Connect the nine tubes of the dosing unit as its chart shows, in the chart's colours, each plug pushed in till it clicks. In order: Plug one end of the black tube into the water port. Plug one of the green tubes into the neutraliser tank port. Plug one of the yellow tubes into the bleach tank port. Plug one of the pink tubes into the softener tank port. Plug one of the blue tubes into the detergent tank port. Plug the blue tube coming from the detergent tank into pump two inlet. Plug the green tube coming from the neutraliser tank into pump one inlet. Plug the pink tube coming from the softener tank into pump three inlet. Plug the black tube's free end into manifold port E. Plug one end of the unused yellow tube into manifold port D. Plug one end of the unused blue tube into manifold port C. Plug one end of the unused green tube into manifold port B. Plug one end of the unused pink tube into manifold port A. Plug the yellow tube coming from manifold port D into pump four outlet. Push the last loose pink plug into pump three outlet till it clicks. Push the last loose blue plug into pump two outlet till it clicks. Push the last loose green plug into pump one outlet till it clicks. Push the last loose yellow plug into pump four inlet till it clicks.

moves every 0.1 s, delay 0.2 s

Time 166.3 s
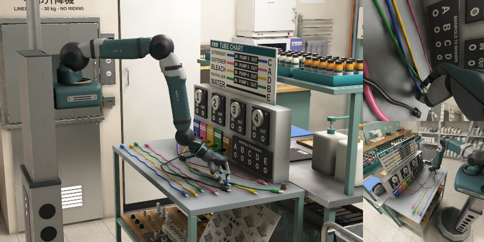C512 R541665736532580450585500553003t515534624i516560625m506546562e479535746

R493480498
R485472496500501500500
R478469495500502500500
R472468494500502500500t502513496i502487496
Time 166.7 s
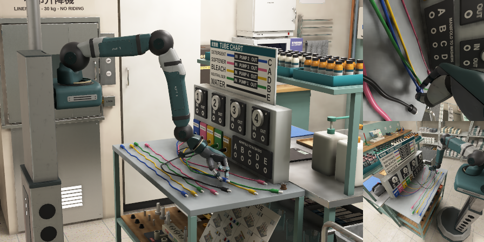C512 R537658735532580449585500553003t515534624i516560625m506546562e478527746

R468468494500502500500t502516495i502485495
R467468498499500501500t502518493i503482493
R467469506498498502500t502520492i503479491
R469472520496492504500t502523491i504476490
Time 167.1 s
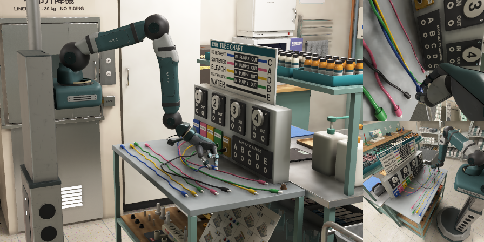C512 R523642734531580448586501552003t515535623i516560625m506545562e473512745

R471474535493486506500t503525490i505474488
R475478550491479508500
R479482561490475508500t503525489
R481485566489472508500
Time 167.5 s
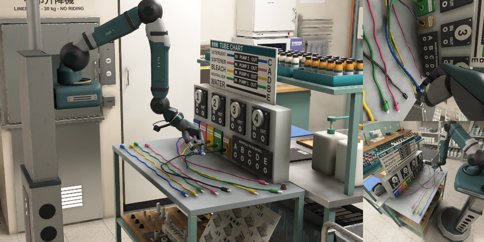C512 R513633746535578447574511566002t515535624i516559625m506545562e467499753

R481485568489470508500
R481485569489469507500
R481485569489469507500
R481485569489469506500
